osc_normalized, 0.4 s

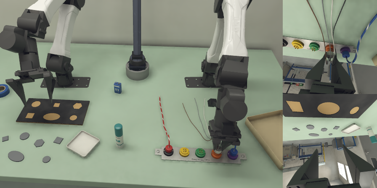R 294 -316 113, 73 18 -66, -25 97 -1, 75. L 417 254 38, 43 -3 -90, 11 99 2, 21. Camera 898 21 699, -74 0 -67, 0 100 0

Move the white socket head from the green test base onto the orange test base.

[0.000, 0.000, 0.000, 0.000, 0.000, 0.000, -1.00, 0.000, -0.001, -0.017, -0.004, -0.011, -0.001, 0.57]
